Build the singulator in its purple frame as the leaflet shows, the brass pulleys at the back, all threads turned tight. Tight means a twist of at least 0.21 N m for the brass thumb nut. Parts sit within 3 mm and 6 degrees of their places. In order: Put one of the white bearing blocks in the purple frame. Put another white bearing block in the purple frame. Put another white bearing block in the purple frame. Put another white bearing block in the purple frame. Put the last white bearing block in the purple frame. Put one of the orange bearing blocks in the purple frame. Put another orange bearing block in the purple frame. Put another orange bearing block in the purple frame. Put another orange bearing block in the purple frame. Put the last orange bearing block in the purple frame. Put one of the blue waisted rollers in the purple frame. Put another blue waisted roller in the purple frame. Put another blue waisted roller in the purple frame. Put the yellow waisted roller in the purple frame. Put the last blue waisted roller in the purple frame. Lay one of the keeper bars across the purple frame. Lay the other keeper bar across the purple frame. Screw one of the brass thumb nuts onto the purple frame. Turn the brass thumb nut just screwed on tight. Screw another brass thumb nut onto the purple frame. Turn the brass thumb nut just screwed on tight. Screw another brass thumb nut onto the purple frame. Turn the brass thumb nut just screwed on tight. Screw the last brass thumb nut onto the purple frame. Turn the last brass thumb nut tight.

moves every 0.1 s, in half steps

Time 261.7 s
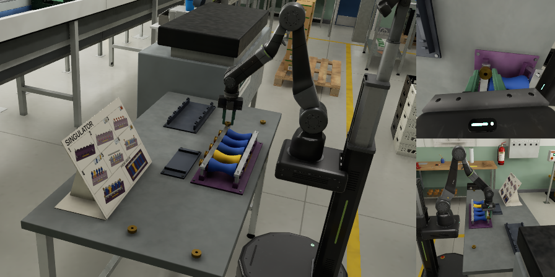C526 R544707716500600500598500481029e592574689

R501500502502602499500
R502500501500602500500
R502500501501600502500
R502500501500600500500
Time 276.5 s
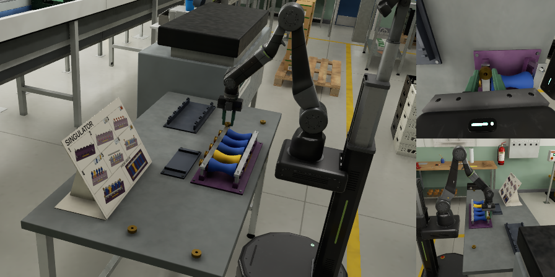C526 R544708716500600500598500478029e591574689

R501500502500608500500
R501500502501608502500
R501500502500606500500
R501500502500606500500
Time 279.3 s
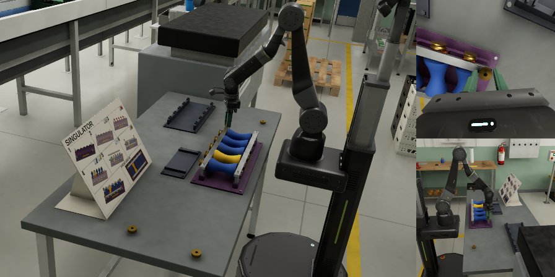C526 R544708716500600500487500599036e591574689

R502500499500394500500
R502500499500394500500
R500500500500394500500
R500498500500394500500
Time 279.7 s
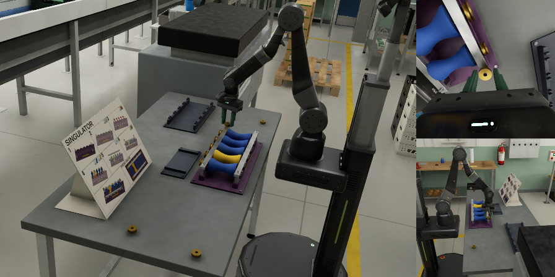C526 R543708716500600500413500549036e590575690

R502498499500392500500
R502500499500392500500
R502500499500394500500
R502498499500394500500
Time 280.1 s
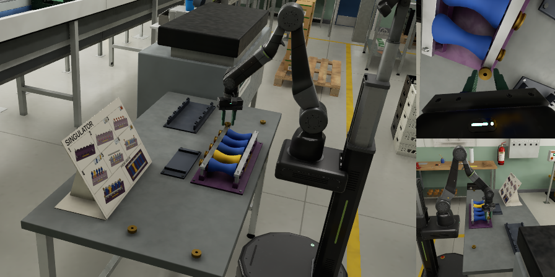C526 R543708716501600500405501470036e590575689

R502498499500394500500
R502500499500394500500
R502500499498400501500
R502498499498438501500
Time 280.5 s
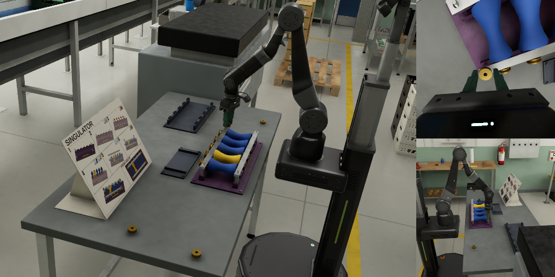C526 R544708716501600500451500413036e590575689

R500498500501480502500
hold
R502500499500500500465
hold
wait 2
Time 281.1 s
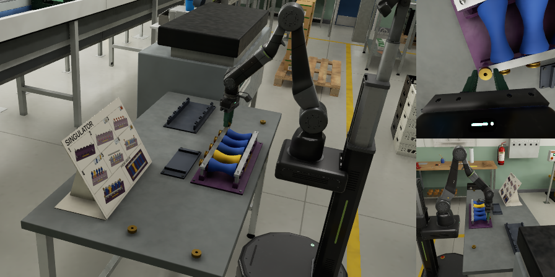C526 R544708716500600500455500411036e591574689

hold
hold
hold
hold
R500498500500546500500
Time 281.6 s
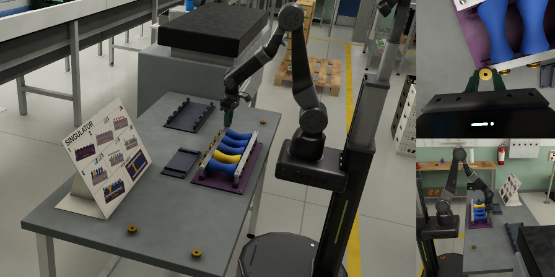C526 R544708716500600500455500411029e591574689

R500498500500592500500
R500498500500606500500
R500498500500606500500
R500498500500606500500
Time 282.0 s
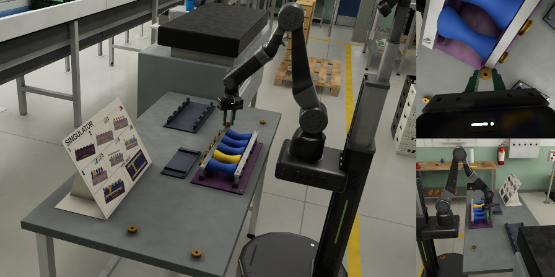C526 R544708716500600500403500476029e591575690

R500498500500608500500
R500498500502608499500
R500498500502606499500
R500498500500606500500
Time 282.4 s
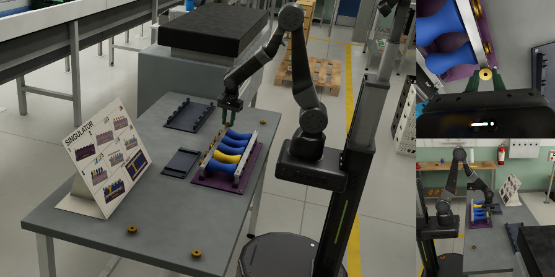C526 R544709716500600500411500546029e590575689

R500500500500606500500
R500500500501606502500
R500500500501608502500
R500500500500608500500
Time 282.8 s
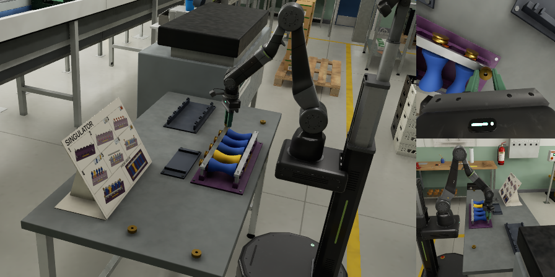C526 R544709716500600500484500599029e590575690

R500500500500606500500
R500500500502606499500
R500500500502608499500
R500500500500608500500
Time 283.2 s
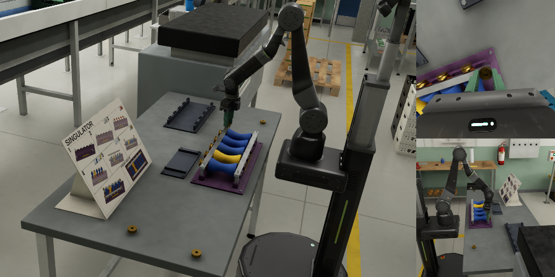C526 R544709716500600500561500579029e590575690

R500500500501606502500
R500500500502606499500
R500500500500606500500
R500500500500606500500
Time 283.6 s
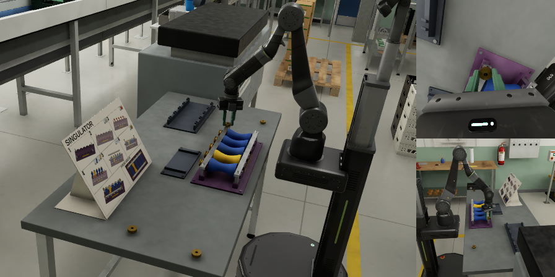C526 R544709716500600500600500509029e590575690

R500500500500608500500
R500500500502608499500
R500500500502606499500
R500500500501606502500
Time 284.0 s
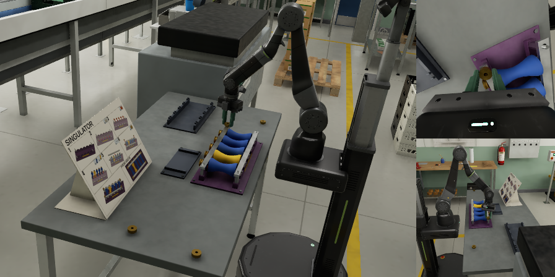C526 R544709716501600500574500433029e590575689

R500500500501608502500
R500500500500608500500
R500500500502598499510
R500500500502560499508
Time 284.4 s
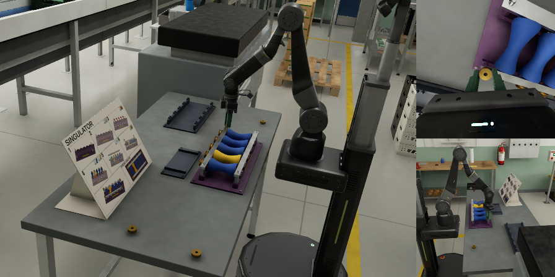C526 R544709716501600500509500400029e590575690

R500500500501520502500
hold
R502500499500500500500
hold
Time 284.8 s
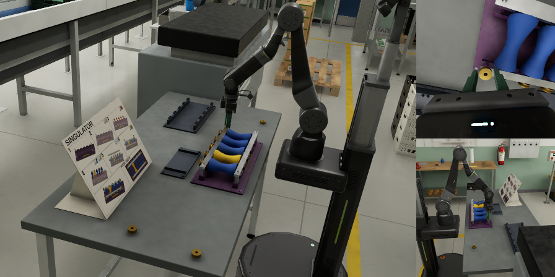C526 R544709716500600500505500400037e590575690

R502498499500492500500
R502498499500454500500
R502498499500414500500
R500500500500396500500
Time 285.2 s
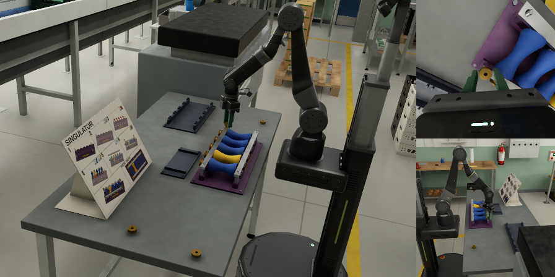C526 R544709716500600500538500408037e590575689

R500500500500394500500
R502498499500394500500
R502498499500394500500
R502500499500394500500
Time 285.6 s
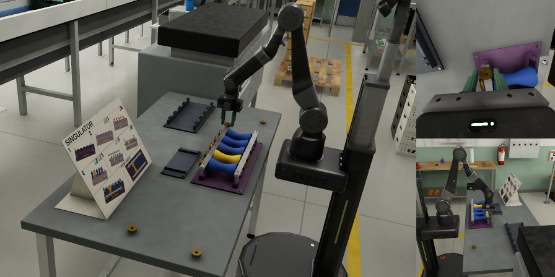C526 R543709716500600500597500475037e590575689

R502500499500394500500
R502498499500394500500
R500498500500392500500
R500500500499392498500
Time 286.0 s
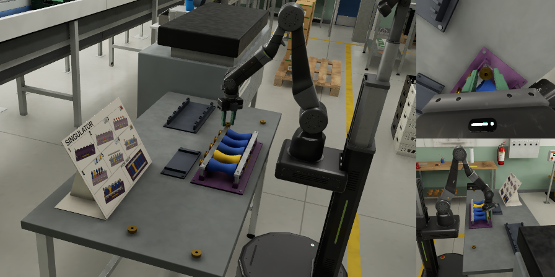C526 R544709716500600501589500545037e590575689

R502500499499394498500
R502500499500394500500
R502498501500394500500
R502498499500394500500
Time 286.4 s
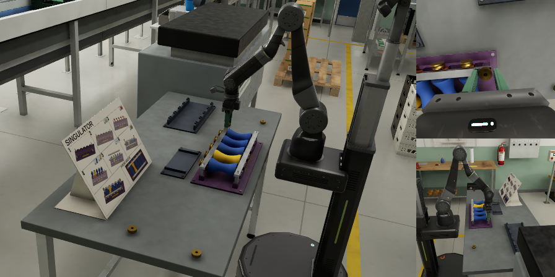C526 R544709716500600500528499596037e590575689

R502500499500394500500
R502500499500394500500
R500498500500394500500
R500498500500394500500
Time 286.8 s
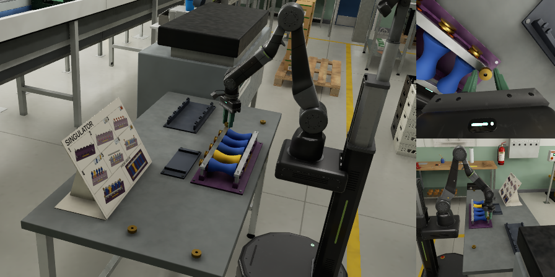C526 R543709716500600500441500581037e590575689

R502500499500394500500
R502500499500394500500
R502498499500392500500
R502498499500392500500
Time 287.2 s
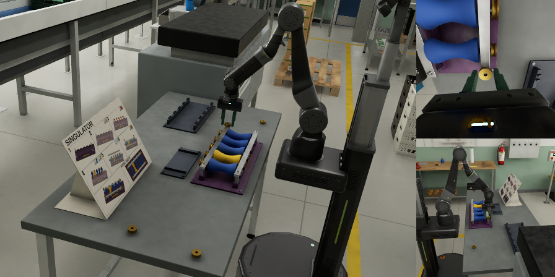C526 R544709716500600500402500521037e590575689

R502500499500394500500
R500500500500394500500
R500498500500394500500
R502498499500394500500
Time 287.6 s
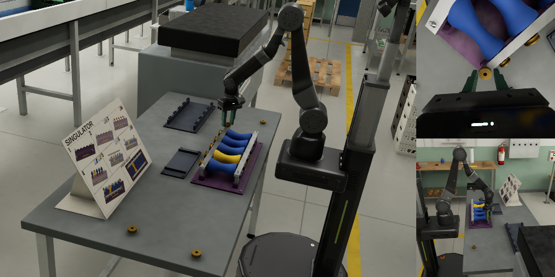C526 R543709716500600500424500435037e590575689

R502500499500402500500
R502500499500440500500
R502498499500480500500
R502498499500496500500
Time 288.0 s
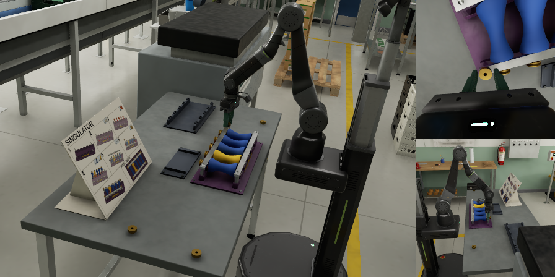C526 R544709716500600500453500412037e590575689

R502500499500500500464
hold
hold
hold
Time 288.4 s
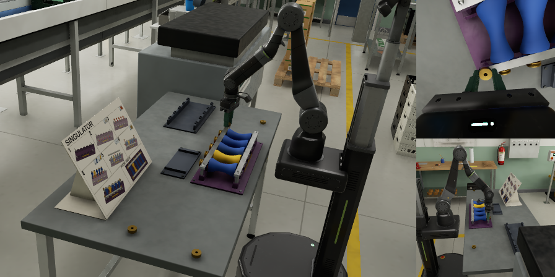C526 R544709716501600500453500412029e590575689

R500498500
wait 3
R500498500500544500500
R500498500501586502500
R500498500501600502500
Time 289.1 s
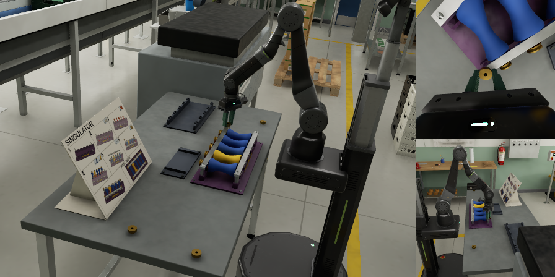C526 R544709716500600500421500439029e590575689

R500498500500602500500
R500498500500602500500
R500498500500602500500
R500498500500602500500
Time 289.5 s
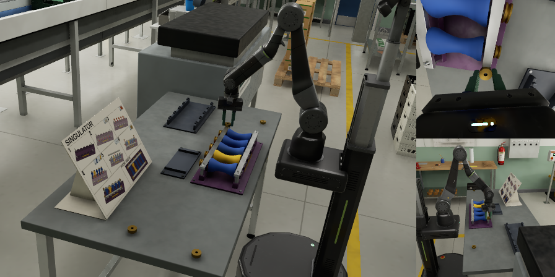C526 R544709716500600500400500503029e590575690

R500498500500602500500
R500498500500602500500
R500498500502602499500
R500498500502604499500
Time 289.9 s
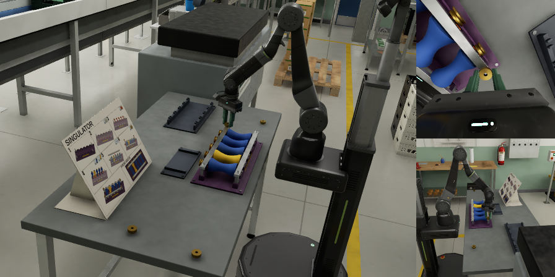C526 R544709716501600500431500573029e590575690

R500500500501602502500
R500500500501602502500
R500500500500602500500
R500500500500602500500
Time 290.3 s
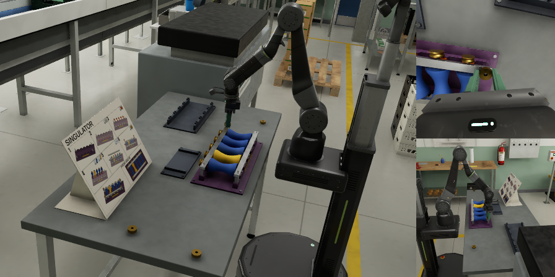C526 R544709716500600500513500599029e590575690

R500500500502598499500
R500500500502582499500
R500498500500562500500
R500498500500554500500
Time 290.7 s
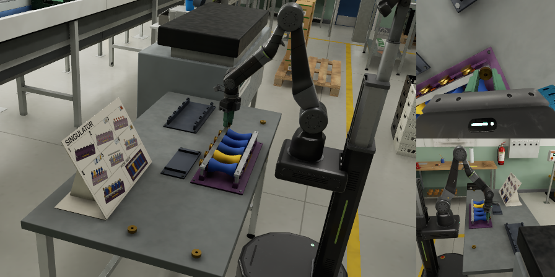C526 R544709716500600500565500576029e590575690

R500498500500552500500
R500498500502552499500
R500498500502554499500
R500498500501554502500
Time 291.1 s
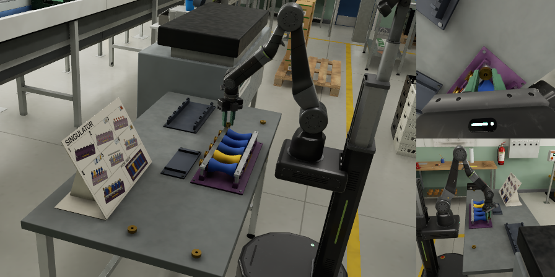C526 R544709716500600500588500548029e590575690

R500498500500550500500
R502500499500494500500
hold
hold
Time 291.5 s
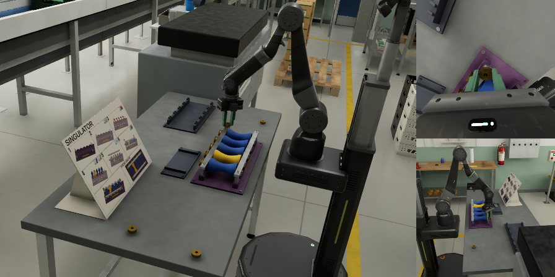C526 R544709716500600500591500541029e590575690

hold
hold
R502500499500526500500
R502500499500554500500
R500500500500566500500
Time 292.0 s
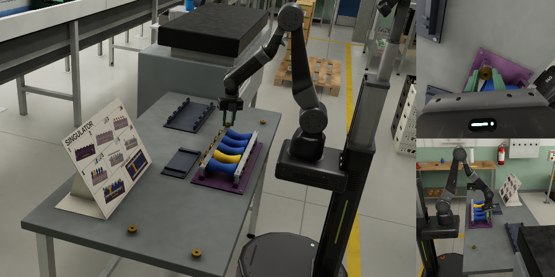C526 R544709716500600500599500517030e590575690

R500498500500562500500
R502498499500538500500
R502498499500514500500
hold
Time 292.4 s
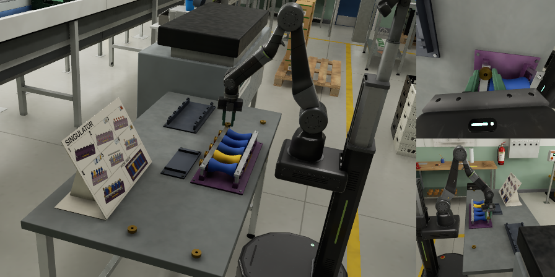C526 R544709716500600500600500493029e590575690

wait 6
R502498499500500500512
hold
hold
hold
hold
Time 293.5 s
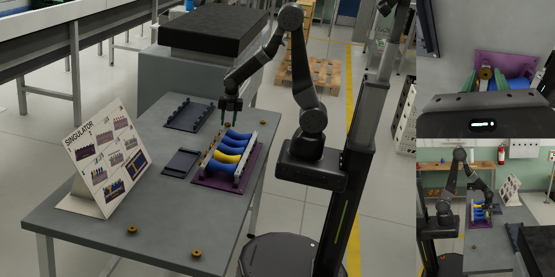C526 R544709716500600500600500493041e590575690

R500500500
hold
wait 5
R502500499500500500460
hold
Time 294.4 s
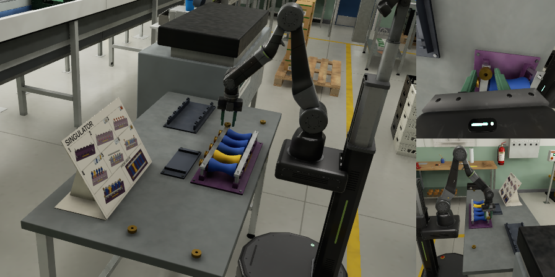C526 R544709716500600500600500493041e590575690

hold
hold
hold
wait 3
R502498499500504500500
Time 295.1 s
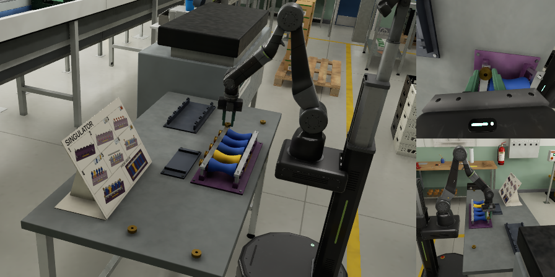C526 R544709716500600500600500492029e590575690

R502498499500506500500
R502498499500508500500
R502498499500510500500
R502498499500510500500
